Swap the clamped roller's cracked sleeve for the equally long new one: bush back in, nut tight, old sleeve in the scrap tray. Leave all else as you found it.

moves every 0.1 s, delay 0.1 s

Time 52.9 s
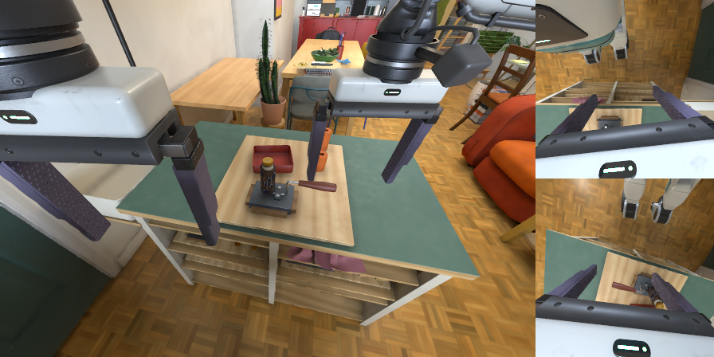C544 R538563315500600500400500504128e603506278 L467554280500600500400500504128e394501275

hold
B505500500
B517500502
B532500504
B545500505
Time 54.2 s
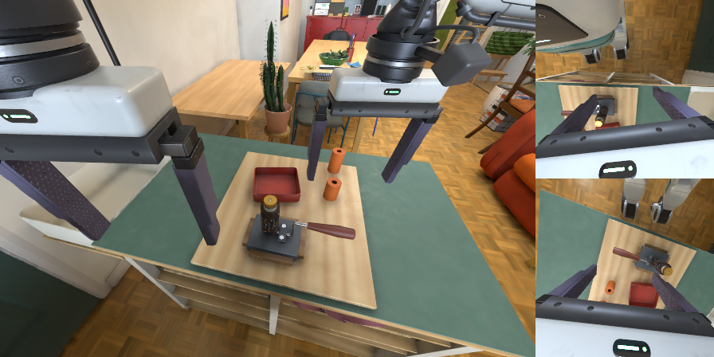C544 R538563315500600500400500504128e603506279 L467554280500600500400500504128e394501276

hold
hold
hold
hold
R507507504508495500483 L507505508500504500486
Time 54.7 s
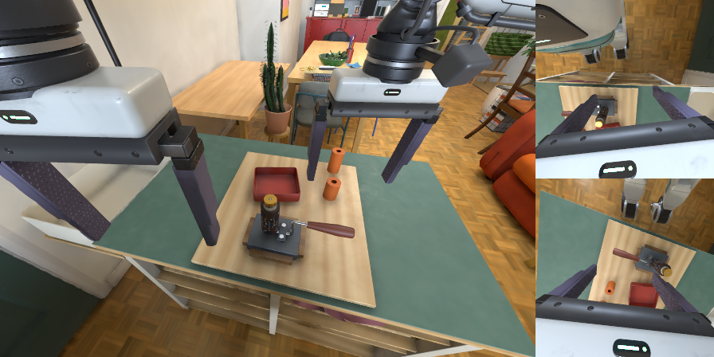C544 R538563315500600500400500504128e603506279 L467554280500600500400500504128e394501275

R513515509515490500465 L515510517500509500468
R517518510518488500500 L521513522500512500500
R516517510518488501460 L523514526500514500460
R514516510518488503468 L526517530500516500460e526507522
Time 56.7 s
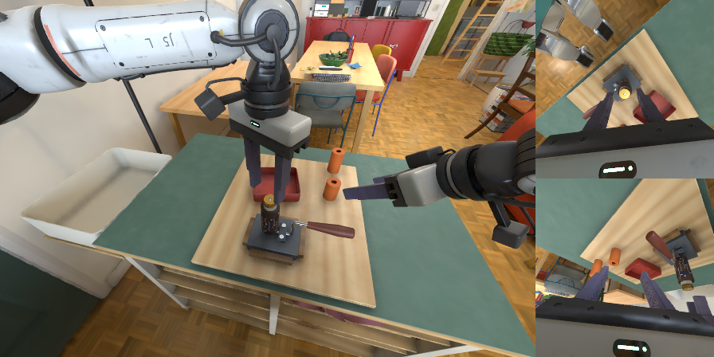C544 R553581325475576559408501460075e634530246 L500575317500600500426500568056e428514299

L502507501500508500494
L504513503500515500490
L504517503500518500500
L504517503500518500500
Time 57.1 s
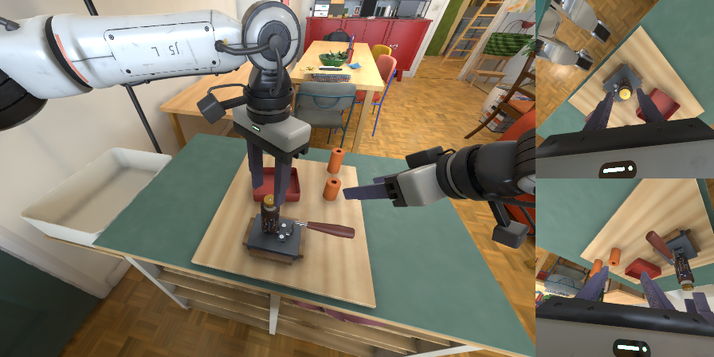C544 R553581325475576559408500460075e634530246 L501579318500600500437500578056e429517300

L503515501500516500500
L501511501501512500500
L500506500
L500502500500501500500
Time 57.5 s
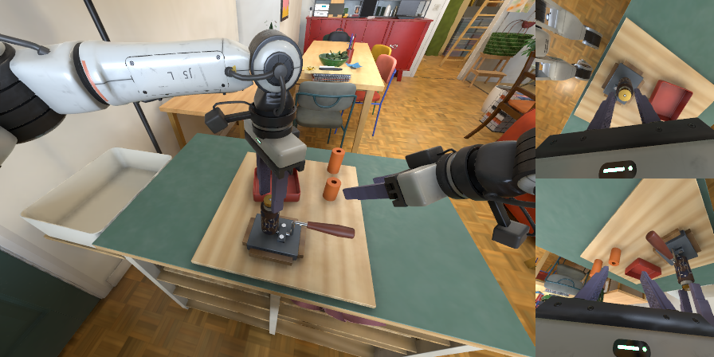C544 R553580325475576559408501460075e634530246 L502585318500600500455500589046e429520301

L500500500
L500500500500500500472
hold
hold
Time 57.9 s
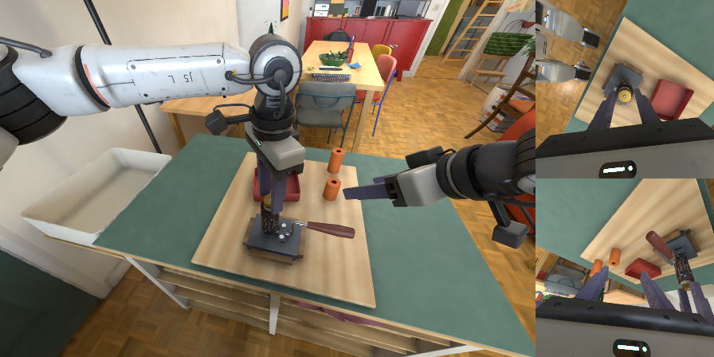C544 R553580325475576559408501460075e634530246 L502585318500600500455500589046e429520301

hold
hold
hold
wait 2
L500500500500476500500
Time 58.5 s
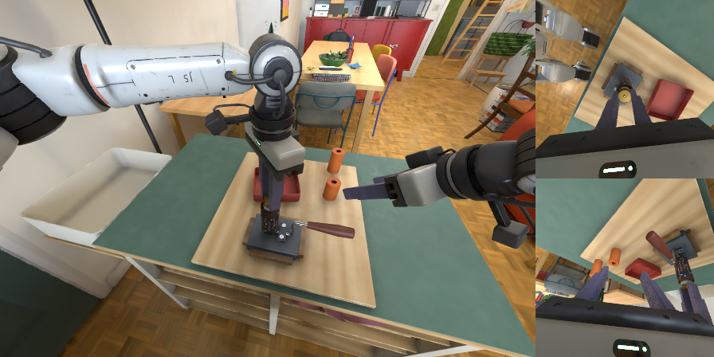C544 R553581325475576559408500460075e634530246 L502585318500600500455500589027e429520301

L500499500500452500500e500492498
L500499500500442500500
L500499500500441500500
L500499500500442500500e500490497
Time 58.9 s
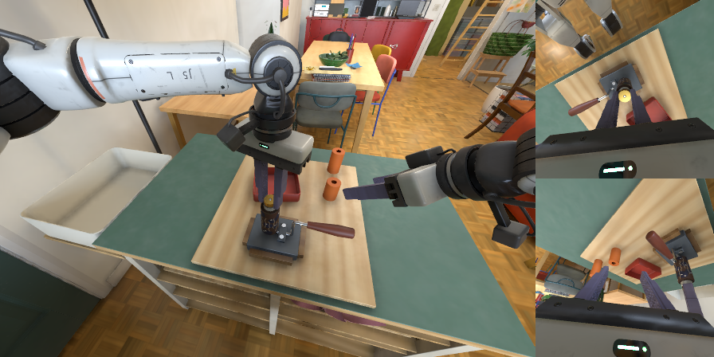C544 R553581325475576559408501460075e634530246 L502585319500600500405500531026e429517300

L500499500500443500500
L500499500500442500500
L500499500500442500500e501488496
L500500500501442500500
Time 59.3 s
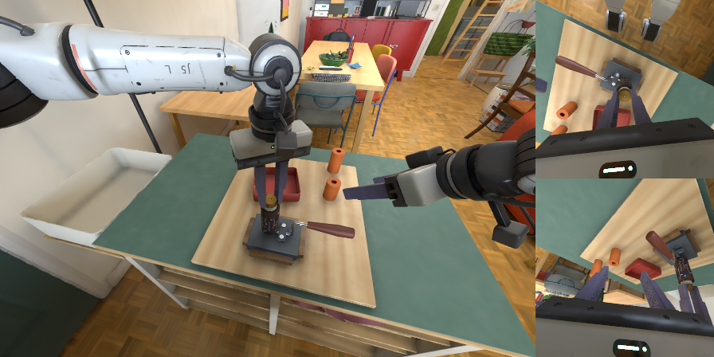C544 R553581325475577559408500460075e635530246 L502585319500600500410500457026e430514299

L500500500501442500500
L500500500500442500500
L500500500500442500500e502488495
L500500500500442500500
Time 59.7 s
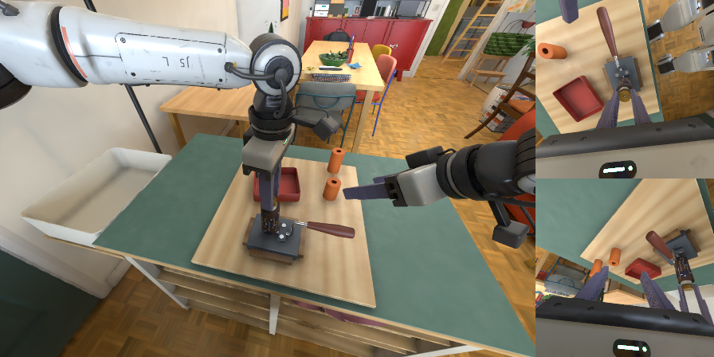C544 R553580325475576559408501460075e635530246 L502585318500600500476500403026e430510298

L500500500500442500500
L500500500500443500500
L501500500500443500500e505484493
L501500500500442500500
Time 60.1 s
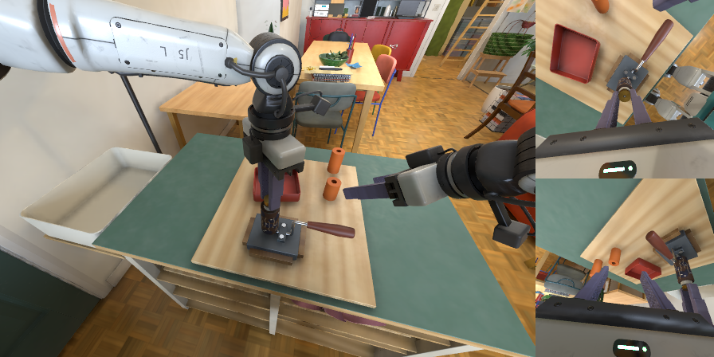C544 R553580325475576559408501460075e635530246 L502585318500600500567500425026e432502295

L501500500500442500500
L501500500500442500500
L501500500500442500500
L500500500500442500500
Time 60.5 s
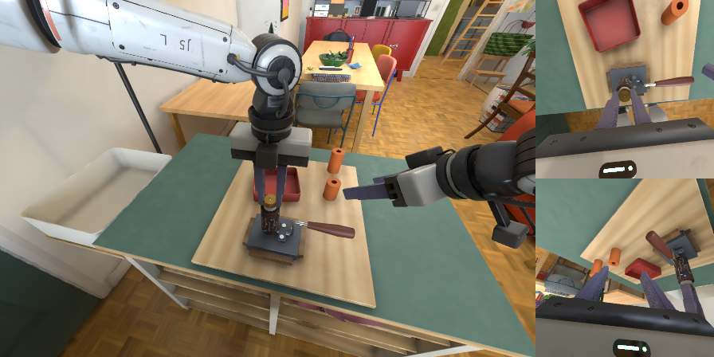C544 R553581325475576559408501460075e635530246 L502585318500600500600500504026e435497292

L500500500500443500500e511483489
L500500500500443501500
L501500500500442501500
L500500500500442500500
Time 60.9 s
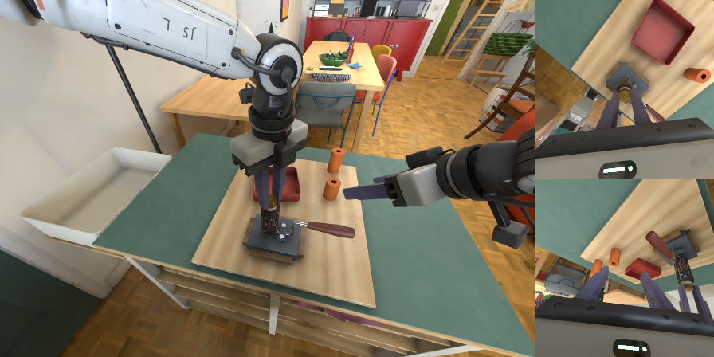C544 R553581325475577559408501460075e634530246 L502585318500600500570500571026e439491288

L500500500500446500512
L500500500500465501500
L500500500500489501500
L500500500500520500500
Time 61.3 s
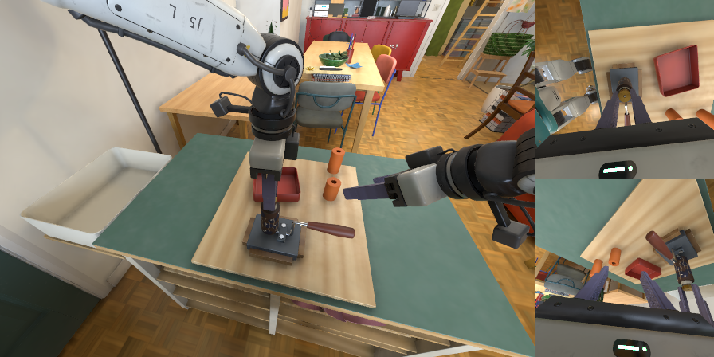C544 R553580325475576559408501460075e634530246 L502585318500600500514500599026e443486284

L500500500500546500500
L499500500500556500500
L500500500500558500500
L500500500500558500500
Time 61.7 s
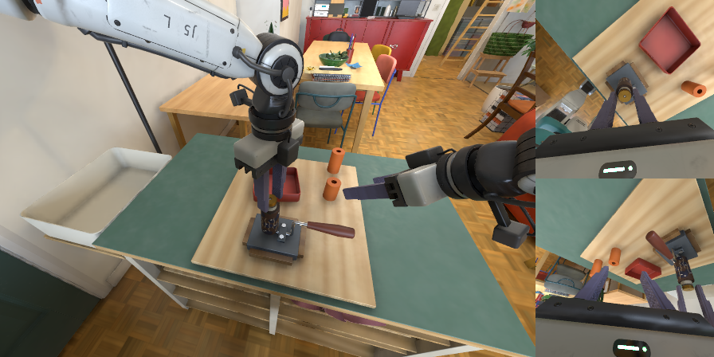C544 R553580325475576559408501460075e634530246 L502585318500600500579500561038e438492289

L500500501500558500500e491513509
L500500501500558500500
L500500500500558500500
L500500500500558500500
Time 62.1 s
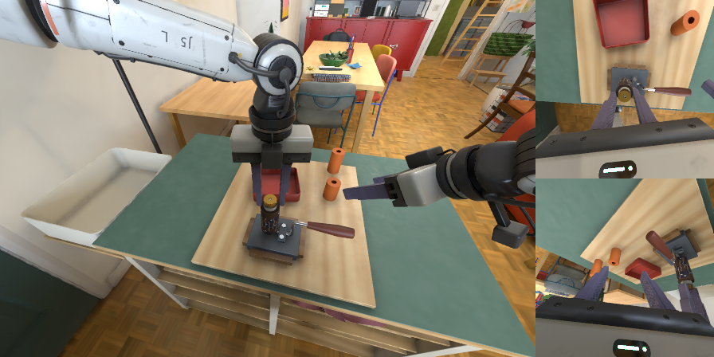C544 R553581325475576559408501460075e634530246 L502585318500600500598500478038e434498293

L500500500500558500500
L500500500500557500500e495512506
L500500500500557500500
L500500500500558500500
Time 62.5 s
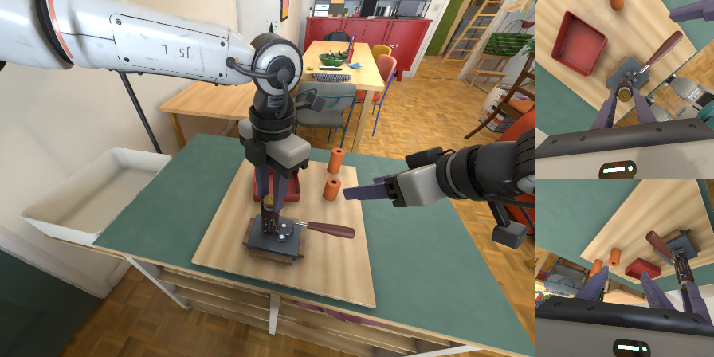C544 R553581325475576559408500460075e634530246 L502585318500600500547500412038e432504296

L500501500500558500500
L500500500500558500500e498511504
L500500500500558500500
L500500500500558500500
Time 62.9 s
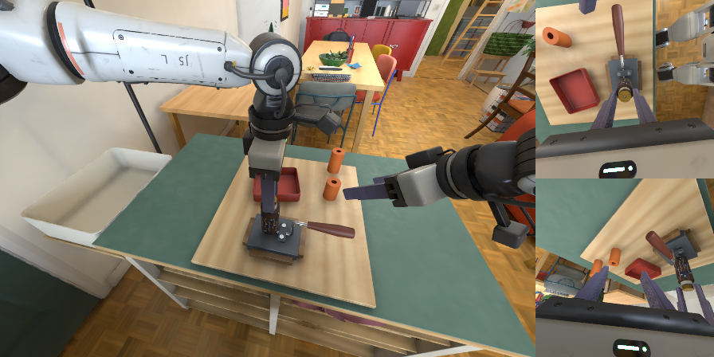C544 R553580325475577559408500460075e634530246 L502585319500600501462501408038e430510298

L499500500500558501500
L500500500500558501500e500508503
L500500500500558500500
L500500500499558500500
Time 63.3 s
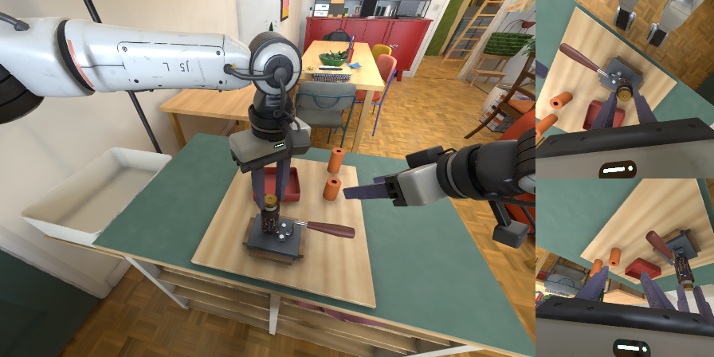C544 R553580325475576559408501460075e634530246 L502585319500600501404500470038e429514299

L500500500500558500500
L501500500500558500500e500506502
L500501499500558501500
L500500500500558500500
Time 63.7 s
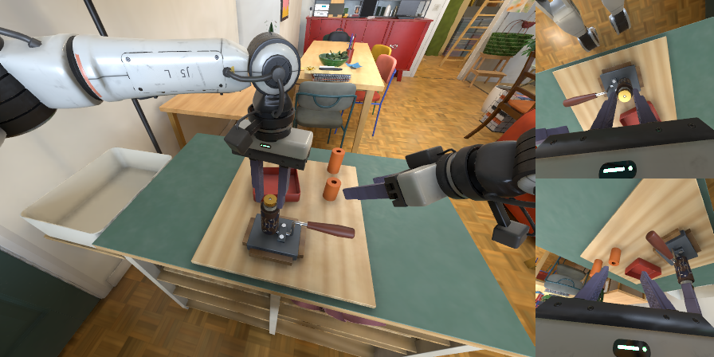C544 R553581325475576559408501460075e634531246 L502585318500600500411500545038e429518300

L500500500500554500479
L500500500500535500500
L500500500500515500500
hold
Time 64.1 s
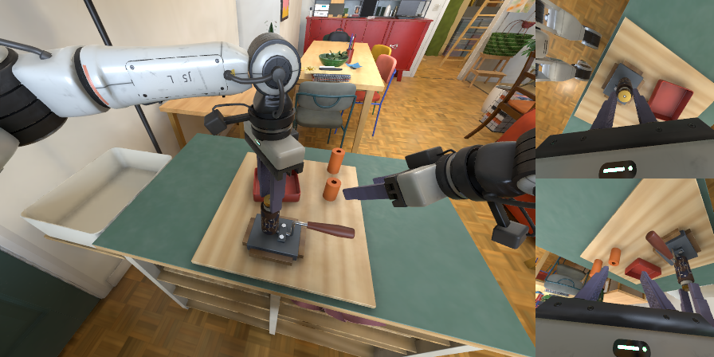C544 R553581325475577559408500460075e634530246 L502585318500600500455500590038e429521301

hold
hold
hold
L500500500500476500500
L500500500500451500500e502491498
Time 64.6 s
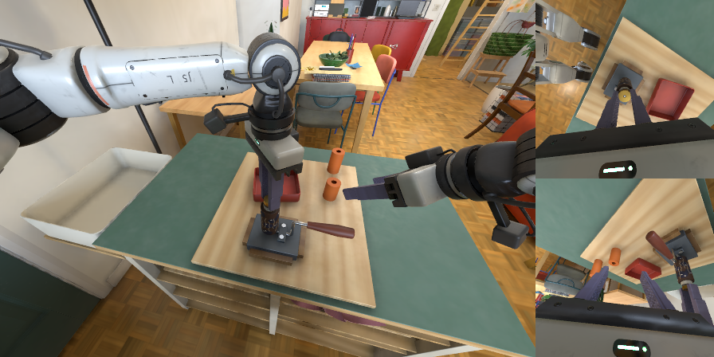C544 R553581325475576559408500460075e634530246 L502585318500600500444500583026e429521301

L500500500500443500500
L500500500500442500500
L500500500500442500500
L500500500500442500500e502489497
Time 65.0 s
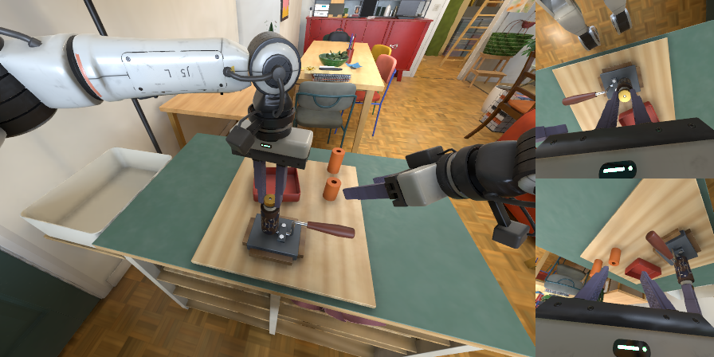C544 R553580325475576559408500460075e634530246 L502585318500600500402500522026e429517300

L500500500500442500500
L500500500500442500500
L500500500500442500500
L500500500500442500500e503488496
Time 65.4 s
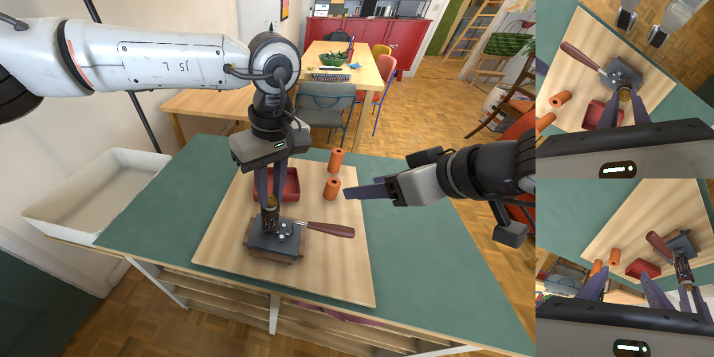C544 R553580325475576559408501460075e634530246 L502585318500600500421500439026e430513299

L500500500500442500500
L500500500500442500500
L501500500500442500500
L501500500500442500500e504487495
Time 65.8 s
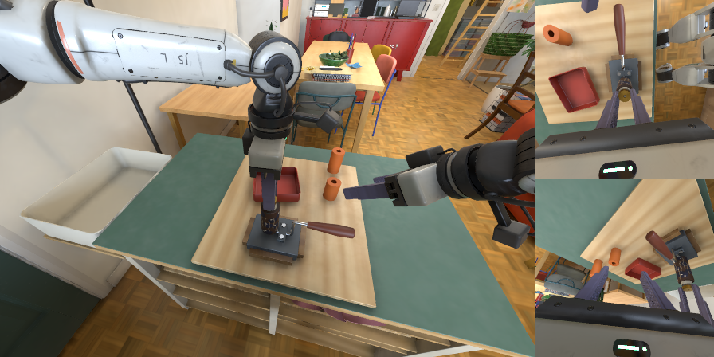C544 R553580325475576559408501460075e634530246 L502584318500600500507500400026e431507297

L501500500500442500500
L500500500500442500500
L500500500500442500500e505485493
L500500500500442500500
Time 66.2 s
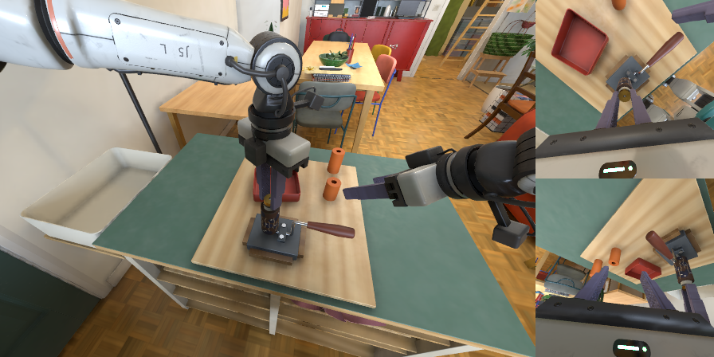C544 R553581325475576559408501460075e635530246 L502585318500600500581500441026e433501294

L500500500500442500500
L500500500500442500500
L500500500500442500500e509484490
L500500500500442500500
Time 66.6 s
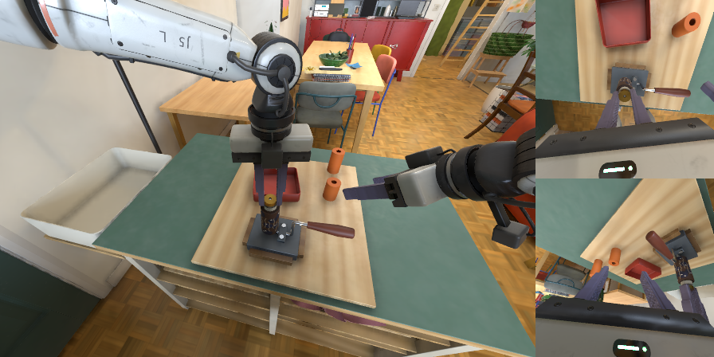C544 R553581325475577559408500460075e635530246 L502584318500600500597500525026e436495291

L500500500500442500500
L500500500500442500500
L500500500500442501500
L500500500500446501512
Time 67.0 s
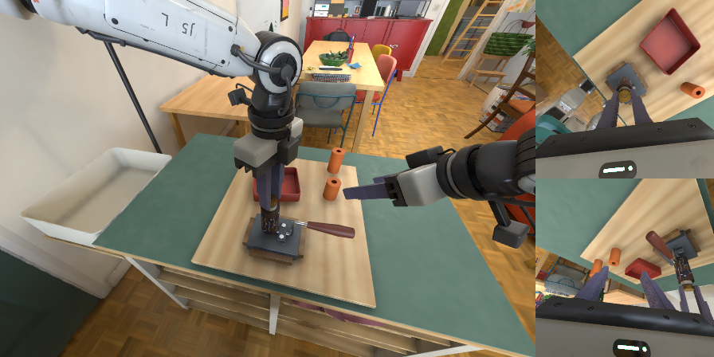C544 R553580325475576559408501460075e634530246 L502584318500600500553500585026e439490287

L500500500500465500500
L500501500500489500500
L500501500500520500500
L500500500500546500500
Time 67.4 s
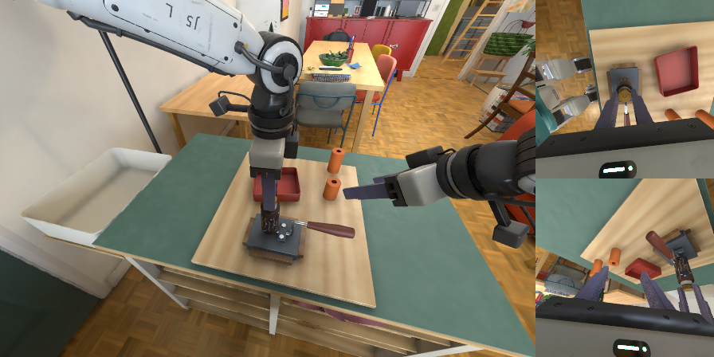C544 R553580325475576559408501460075e634530246 L502585318500600500518500598038e442486284

L500500500500557500500
L500500500500558500500e490513510
L500500500500558500500
L500500501500558500500
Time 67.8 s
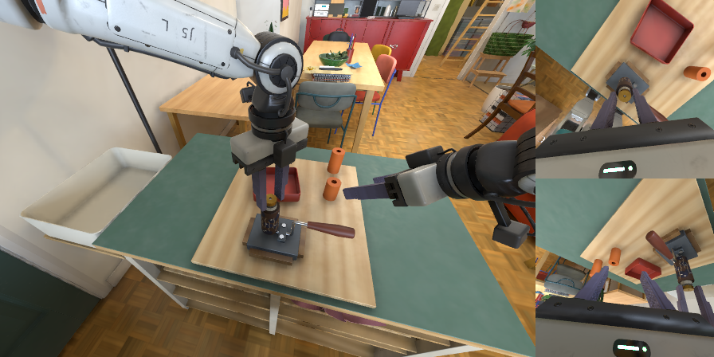C544 R553580325475576559408501460075e634530246 L502584318500600500585500552038e438492289

L500500501500558500500
L500500500500558500500
L500500500500558500500
L500500500500557500500e494512506
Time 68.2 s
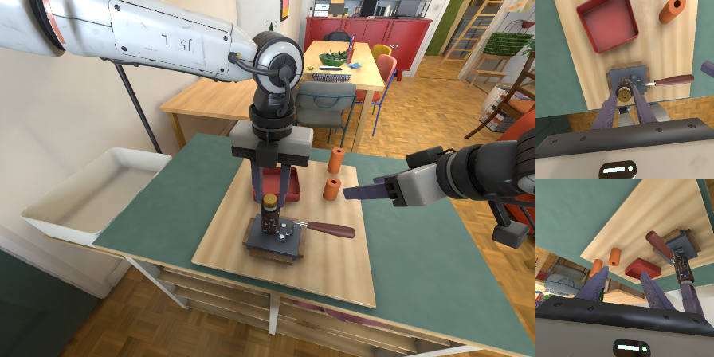C544 R553580325475576559408500460075e634530246 L502584318500600500595500468038e434499293

L500500500500557500500
L500500499500558500500
L500501500500558500500e495512505
L500501500500558500500
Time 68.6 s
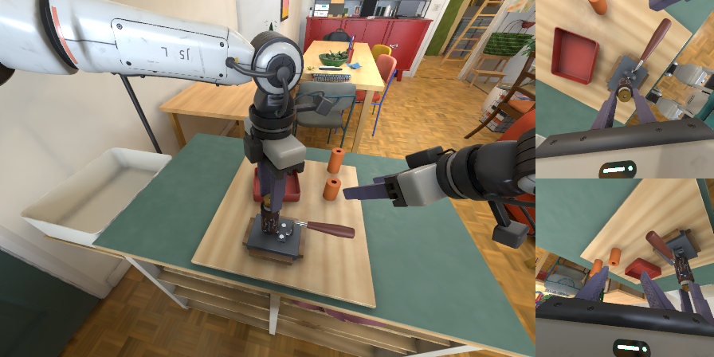C544 R553580325475576559408500460075e634530246 L502585318500600500526500403038e431506296

L500500500499558500500
L500500500499558500500
L500500500500558500500e498509503
L500500500500558500500
